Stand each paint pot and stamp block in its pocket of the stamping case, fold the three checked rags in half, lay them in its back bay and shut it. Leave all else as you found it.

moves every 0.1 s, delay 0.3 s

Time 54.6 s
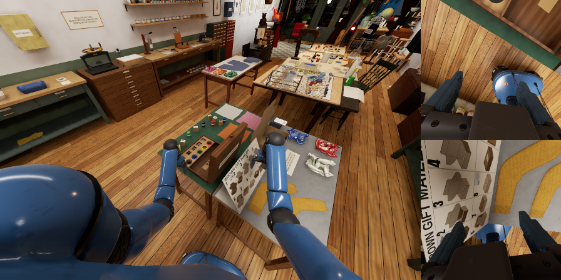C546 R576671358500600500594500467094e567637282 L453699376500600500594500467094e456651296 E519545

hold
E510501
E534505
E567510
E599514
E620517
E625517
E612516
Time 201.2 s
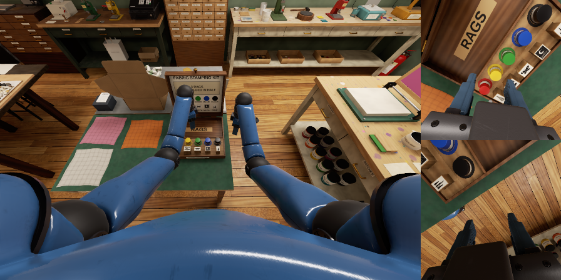C558 R543674378500600499533500594052e551633303 L477670385500600500533500406050e463628309 E500558

R483482521500486500500 L504488512500515500500
R487486515500490500500 L503490509500511500500
R492491509500494500500 L502494505500507500500
R497495504501497500500 L501497502
L501498500501501500500
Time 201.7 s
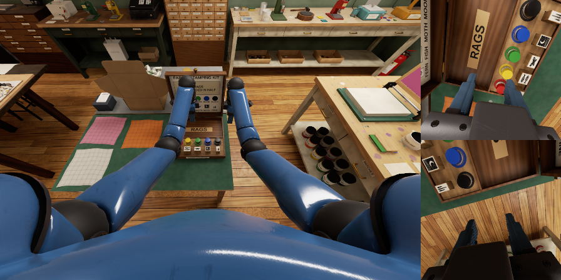C558 R534663391500600499505501600051e546621314 L479663392500600500503500400050e464620316 E500558

R500500499
hold
hold
hold
R501500500
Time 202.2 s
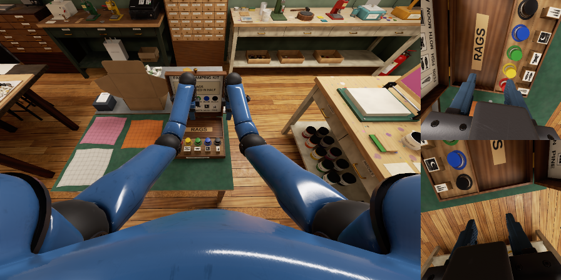C558 R532662392500600500501500600051e545619315 L480662393500600500498500400050e464620316 E500558

hold
R501500500
hold
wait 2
R500499500 B501501500
B501506500
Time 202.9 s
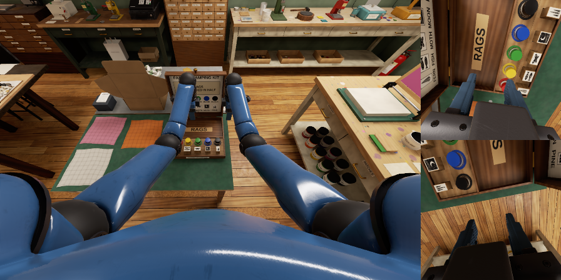C558 R533662392500600500501500600051e546619315 L480662393500600500499500400050e464620316 E500558

B501515500
B500524500
B501531500
B501538501
B502544501
B502549501
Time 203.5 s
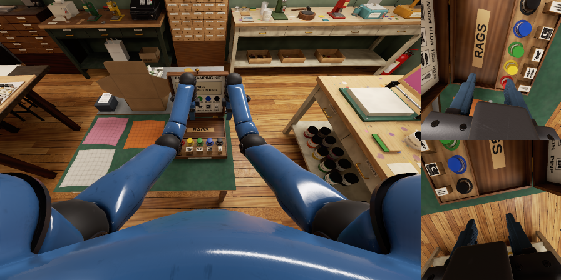C558 R532662392500600500501500600051e542619315 L479662393500600500498500400050e461620316 E500558

B502554500
B502558501
B502562501
B502564501
L498500500 B502566501
